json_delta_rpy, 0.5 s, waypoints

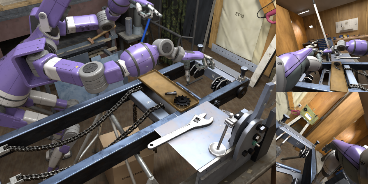R 784 -330 903, 39 -14 -91, 91 18 36, 96, tips 15 -12 123, 24 106 124, 7 107 125, -10 40 66. L 594 -65 1030, -5 -57 -82, -76 56 -34, 0, tips 31 -83 85, 26 -140 101, 5 -40 64, -10 -38 58. Base. Camera 372 -1251 1555, 12 78 -61, 99 -16 -1

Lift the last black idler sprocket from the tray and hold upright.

{"right": {"position": {"x": -86.3, "y": -65.7, "z": -26.5}, "rotation": {"roll": 9.2, "pitch": 23.0, "yaw": -19.1}, "thumb": {"thumb_x": 0.2, "thumb_y": 0.3, "thumb_z": -0.2}, "index": {"index_x": -0.2, "index_y": 0.3, "index_z": -0.3}, "middle": {"middle_x": 0.0, "middle_y": 0.1, "middle_z": 0.0}, "ring": {"ring_x": 0.0, "ring_y": -0.1, "ring_z": -0.4}}, "left": {"position": {"x": -0.2, "y": 0.3, "z": 0.1}, "thumb": {"thumb_x": -0.1, "thumb_y": 0.1, "thumb_z": 0.3}, "index": {"index_x": -0.3, "index_y": -1.3, "index_z": -2.2}, "middle": {"middle_x": 0.0, "middle_y": -0.5, "middle_z": 0.3}, "ring": {"ring_x": 0.0, "ring_y": 0.0, "ring_z": -0.1}}}
